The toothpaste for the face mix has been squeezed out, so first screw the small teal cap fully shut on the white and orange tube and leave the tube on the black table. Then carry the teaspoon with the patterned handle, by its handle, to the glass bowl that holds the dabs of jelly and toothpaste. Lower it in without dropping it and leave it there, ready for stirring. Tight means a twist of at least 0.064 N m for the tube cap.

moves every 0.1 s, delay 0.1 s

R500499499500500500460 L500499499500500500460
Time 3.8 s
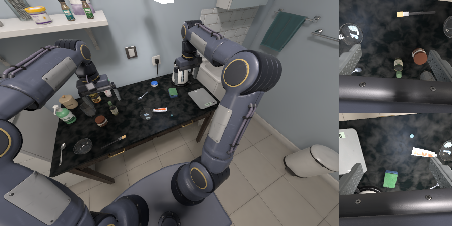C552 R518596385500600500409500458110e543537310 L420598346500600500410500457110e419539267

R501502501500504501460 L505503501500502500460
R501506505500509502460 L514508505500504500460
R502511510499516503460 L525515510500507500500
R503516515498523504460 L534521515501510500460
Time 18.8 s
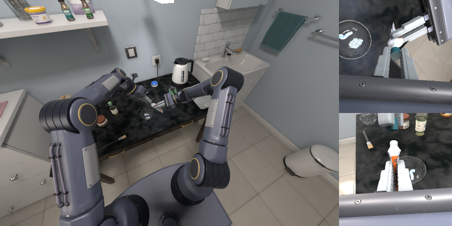C552 R476649378408533480479500598007e555572342 L469636376554584508581451469016e437565296

L505507499494490499500
L503506499
L503504500
L503503500500500500500
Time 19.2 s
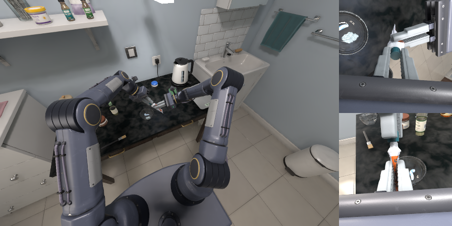C552 R476649378408533480479500598007e555572342 L471640377554583509584447488016e439566297

L503503499501501500500
L502502499506509501500
L501501499513519502500
L500500499520530504500
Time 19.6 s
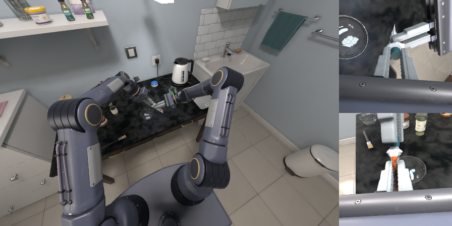C552 R476649378408533480479500598007e555572342 L472641377554584509583449477016e439567297

L499500499526538505500
L500500499529543506500
L500500499529544506500
L500499499529544506500
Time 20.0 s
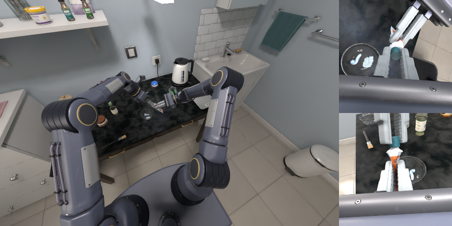C552 R476649378408533480479500598007e555572342 L472641377553584510562470428016e436567297

L500499499529543506500
L500500499529543506500
L500500499530544506500
L500500500529544506500
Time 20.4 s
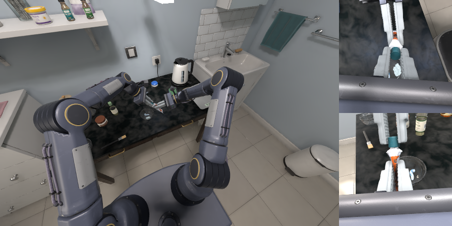C552 R476649378408533480479500598007e555572342 L472641377552585512496517402016e431567296

L500499499529544506500
L500499500530544506500
L500499499529543506500
L500500499529544506500
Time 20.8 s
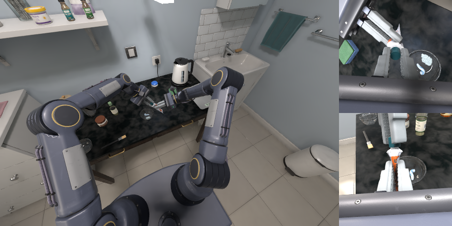C552 R476649378408533480479500598007e555572342 L472641377552584514444547431016e425568295

L500500499530544506500
L500500499530544506500
L501499499530545506500
L501499500529545506500
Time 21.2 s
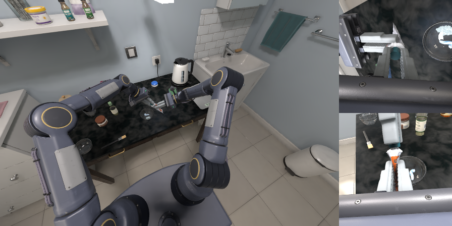C552 R476649378408533480479500598007e555572342 L472641377555582515416554511016e419571295

L500499500529544506500e485517504
L500500499529543506500
L500499499530543506500
L501499499530543505500
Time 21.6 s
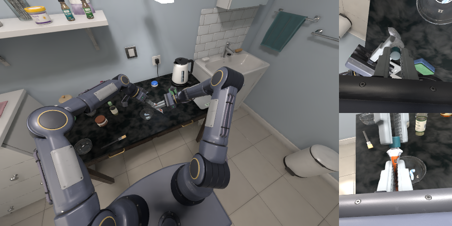C552 R476649378408533480479500598007e555572342 L472641377556581514437531571016e413577297

L500500499529543506500
L500500499529544506500
L501499498529543506500
L501499498530544506500
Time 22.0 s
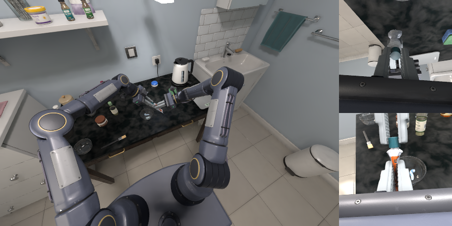C552 R476649378408533480479500598007e555572342 L472641377557581511503485599016e410583298

L500500499529543506500
L500500499529544506500
L500500499530544506500
L500500499530545506500
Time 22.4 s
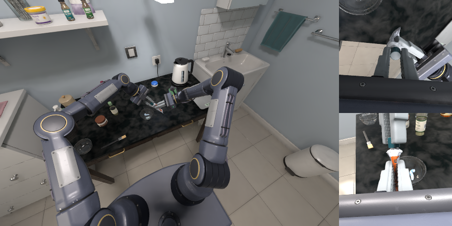C552 R476649378408533480479500598007e555572342 L472641377556582509561452563016e408587300

L499499499528541505500
L498496498518526503500
L497494498
L497494498
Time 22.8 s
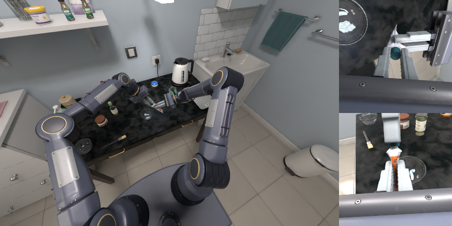C552 R476649378408533480479500598007e555572342 L472641377555583509582444512016e407591300

L498496499500500500500
hold
hold
hold
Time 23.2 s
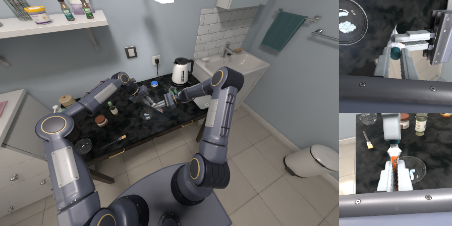C552 R472643378408533480479500598007e551565342 L467634377555583508583445510016e402584301

hold
hold
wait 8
L500499499
hold
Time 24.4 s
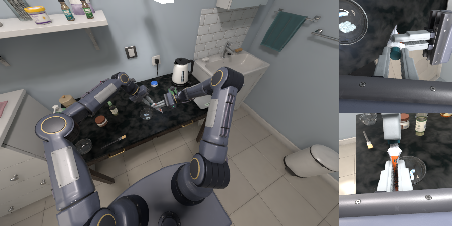C552 R476649378408533480479500598007e555572342 L471640377555583508582445511016e407590300

hold
L499498498
L499498498500500500516
hold
hold
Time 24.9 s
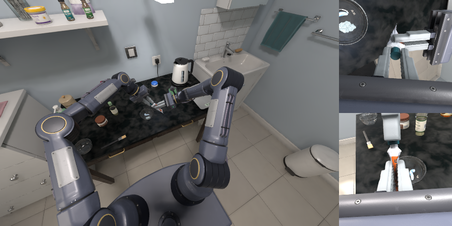C552 R476649378408533480479500598007e555572342 L471640377555583508583445511016e407590300

hold
hold
hold
hold
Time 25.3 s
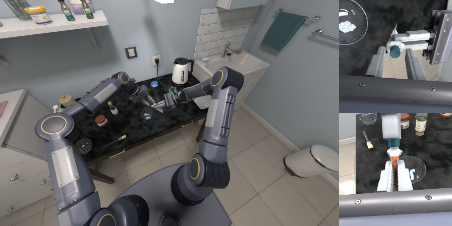C552 R476649378408533480479500598007e555572342 L471640377555583508583445511032e407590300

L500500499496493498500
L499499498490483497500
L499499498481470496500
L500499499473459494500
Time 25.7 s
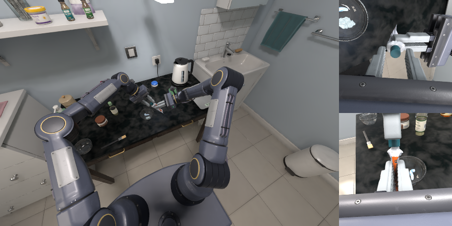C552 R476649378408533480479500598007e555572342 L471640377556583509579444524032e406590300

L501500499469453493500
L501500499468452493500
L501500499468451493500
L500500499468451493500
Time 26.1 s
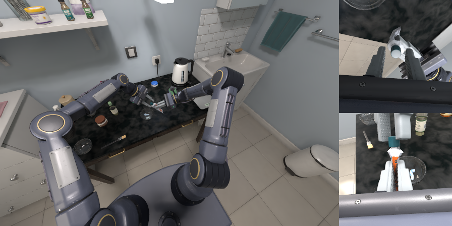C552 R476649378408533480479500598007e555572342 L472640377557581510538463585032e408585298

L500500499468452493500
L500499499468452493500
L500499499468452493500
L499499499467451493500
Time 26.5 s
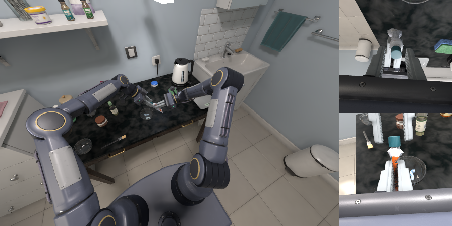C552 R476649378408533480479500598007e555572342 L472641377557581513476501597032e411579297

L499499499468452493500
L499499499468452494500
L499500498468452493500
L500499499468451493500
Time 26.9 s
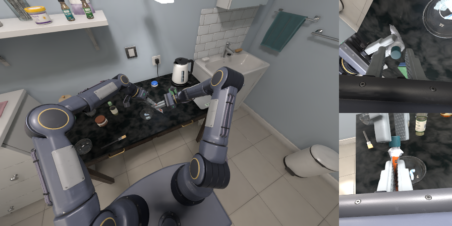C552 R476649378408533480479500598007e555572342 L472641377555582515420547538032e416573296

L500499499468452493500
L500499498468451493500
L499500498468452493500
L499499498468452493500e513497502
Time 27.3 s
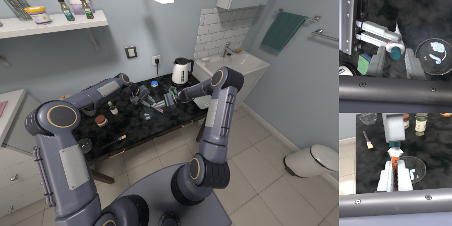C552 R476649378408533480479500598007e555572342 L472641377553583515429553454032e423569295

L499499499467451493500
L500499498468452494500
L500499498468451493500
L500499498468451493500
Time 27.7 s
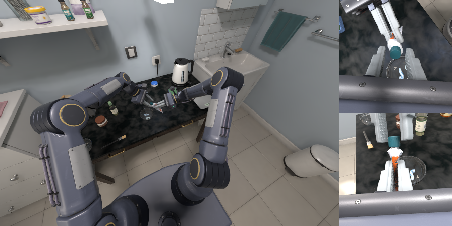C552 R476649378408533480479500598007e555572342 L471641377552584512487522403032e429567296

L499500499468452493500
L500500498469453494500
L500499498468452494500
L500498498469452493500
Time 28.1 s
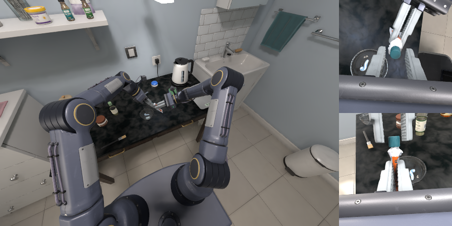C552 R476649378408533480479500598007e555572342 L471641377553584510554475420032e435567297

L499499499478465495500
L500499499489484498500
hold
hold
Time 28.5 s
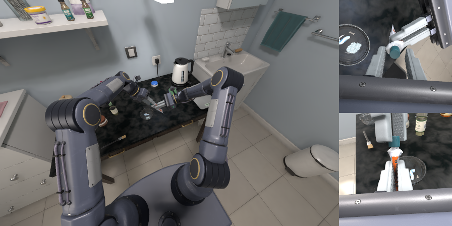C552 R476649378408533480479500598007e555572342 L472641377554584509581451466032e438567297

L499500498501500500500
hold
hold
L499499499500500500478
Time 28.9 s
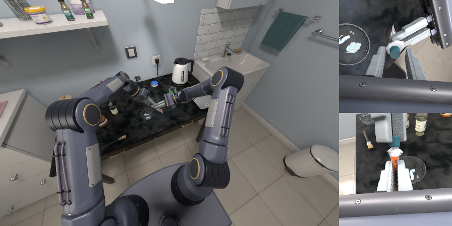C552 R476649378408533480479500598007e555572342 L472641377554584509581451466032e438566297

hold
hold
hold
hold
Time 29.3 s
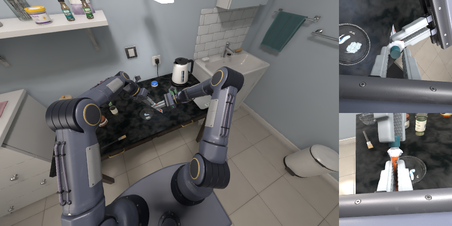C552 R476649378408533480479500598007e555572342 L471641377554584509581451467016e438567297

hold
L500499499503504500493
L500499498509513502500
L499499498517524503500
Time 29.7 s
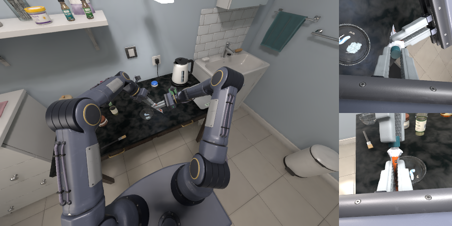C552 R476649378408533480479500598007e555572342 L471641377554584509581452466016e438567297

L500499499524535505500
L500500499528542506500
L500500499529544506500
L499500499530545506500
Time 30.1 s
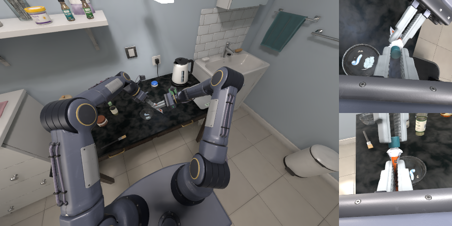C552 R476649378408533480479500598007e555572342 L472641377553584510555476420016e435566296

L500500499530545506500
L500500499530544506500
L500500500530545506500
L500499499530546506500
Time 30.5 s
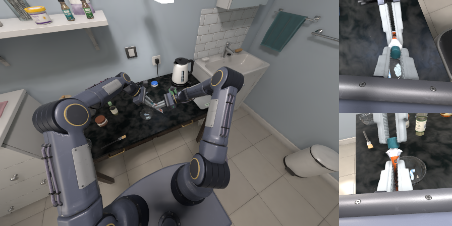C552 R476649378408533480479500598007e555572342 L472641377552584512493519402016e430567296

L500500499530545507500
L501500499531544506500
L501499500531545506500
L500499500530545506500
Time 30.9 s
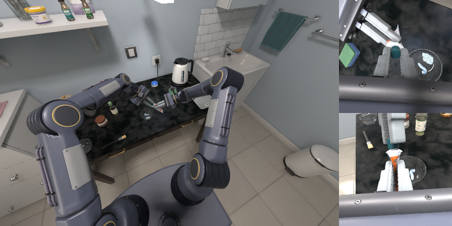C552 R476649378408533480479500598007e555572342 L472641377553584514435551444016e424569295

L501500499530545506500
L501500499530545506500
L501500499530544506500e484514503
L501499499530545506500
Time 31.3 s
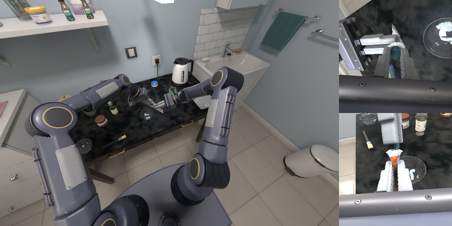C552 R476649378408533480479500598007e555572342 L472641377555582514417552519016e418572296

L500499498530545506500
L501500498530545506500
L500500499531546506500
L500500499530545506500
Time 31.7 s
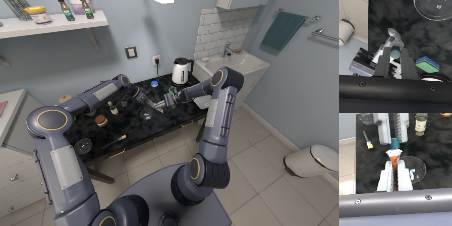C552 R476649378408533480479500598007e555572342 L472641377556581513449522583016e412578297

L500499499530545506500
L500499498530545506500
L500500498531546506500
L500500499527539506500
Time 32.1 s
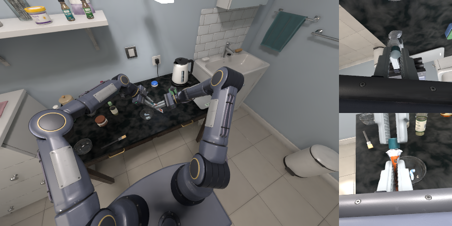C552 R476649378408533480479500598007e555572342 L472641377557581511504484599016e409583298

L500500499519527504500
L500499499512518503500
L500500499510516502500
L500499499497495499500
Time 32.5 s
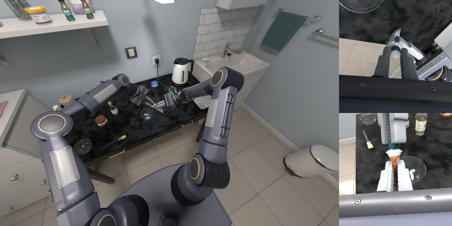C552 R476649378408533480479500598007e555572342 L472641377556582510553455572016e408586299

hold
hold
hold
hold
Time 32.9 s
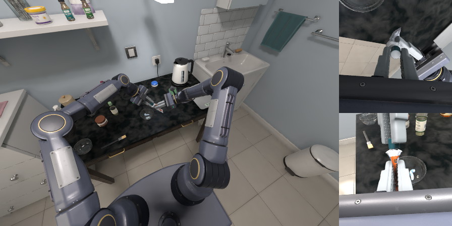C552 R476649378408533480479500598007e555572342 L472641377557582510549457576016e408586299

hold
hold
hold
hold
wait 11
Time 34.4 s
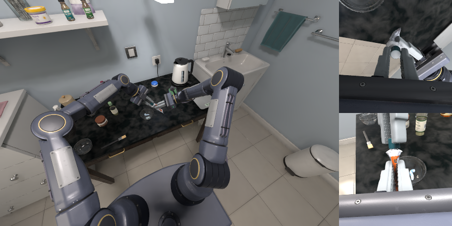C552 R476649378408533480479500598007e555572342 L472641377557582510549457576016e408586299

hold
hold
hold
hold
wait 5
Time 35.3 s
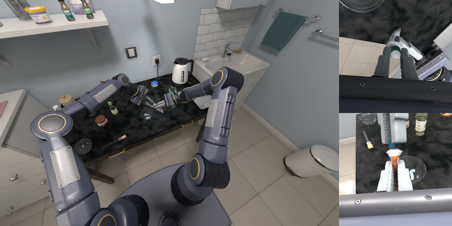C552 R476649378408533480479500598007e555572342 L472641377557582510549457576016e408586299

hold
hold
hold
hold
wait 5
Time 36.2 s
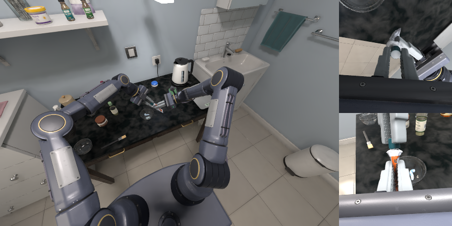C552 R476649378408533480479500598007e555572342 L472641377557582510549457576016e408586299

hold
hold
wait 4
L500500499501500500516
hold
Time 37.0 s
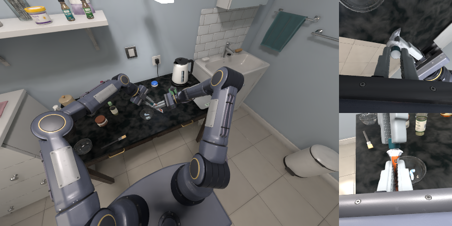C552 R476649378408533480479500598007e555572342 L472641377557582510549457576016e408586299

hold
hold
hold
hold
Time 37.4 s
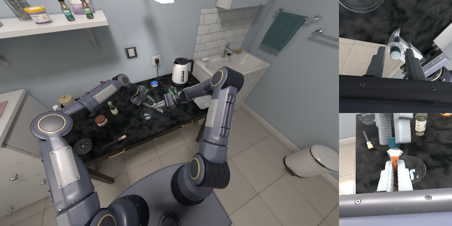C552 R476649378408533480479500598007e555572342 L472641377557582511549456576032e408586299

hold
hold
hold
L493490497
